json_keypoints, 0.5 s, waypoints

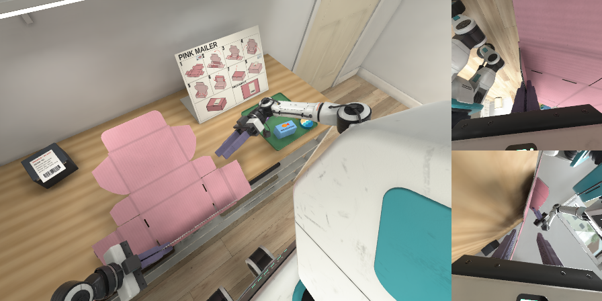R 488 -178 104, -10 98 -20, -69 7 72, 56. L 373 149 21, 1 -71 -70, 99 -10 11, 3. Base. Camera 189 92 744, 40 -38 -84, -65 -76 3
{"right": {"points": [500.4, -294.9, 127.3, 514.5, -180.6, 76.4, 462.1, -175.0, 131.3]}, "left": {"points": [372.1, 234.5, 105.6, 384.2, 147.9, 22.6, 361.9, 150.1, 20.1]}, "base": [0.0, 0.0, 0.000]}

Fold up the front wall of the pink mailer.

{"right": {"points": [499.9, -293.6, 121.9, 515.2, -178.1, 74.1, 465.0, -173.0, 131.0]}, "left": {"points": [384.5, 233.8, 102.2, 388.9, 147.6, 18.3, 369.0, 149.6, 17.6]}}
